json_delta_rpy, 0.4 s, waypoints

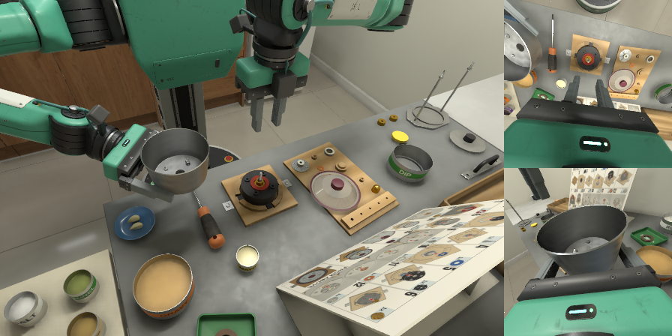R 538 -170 141, 63 73 -26, 76 -65 -1, 105. L 559 1 227, 0 0 -100, -1 100 0, 32. Base. Camera 906 -230 550, -58 35 -74, 46 89 6

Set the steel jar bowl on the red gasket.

{"right": {"position": {"x": -0.5, "y": -0.3, "z": 0.8}, "rotation": {"roll": 0.1, "pitch": -0.1, "yaw": 0.0}, "grip": 0.90}, "left": {"position": {"x": -0.7, "y": 0.7, "z": 0.1}, "rotation": {"roll": -0.4, "pitch": 0.0, "yaw": 0.0}, "grip": 0.23}}
